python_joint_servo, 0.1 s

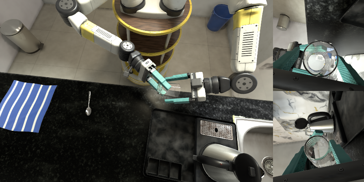R joints 47 84 75 113 -16 -20 8, 733 74 160, 68 73 -5, 4 -11 -99, 57. L joints 14 54 0 66 54 83 55, 730 88 154, 2 -90 -44, 100 0 5, 95. Camera 955 -35 694, -36 -3 -93, -9 100 1
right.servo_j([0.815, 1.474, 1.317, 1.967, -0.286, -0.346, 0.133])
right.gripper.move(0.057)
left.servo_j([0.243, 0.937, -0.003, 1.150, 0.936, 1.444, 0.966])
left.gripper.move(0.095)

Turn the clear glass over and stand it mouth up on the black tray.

right.gripper.move(0.048)
left.servo_j([0.244, 0.936, -0.003, 1.149, 0.935, 1.445, 0.967])
left.gripper.move(0.055)
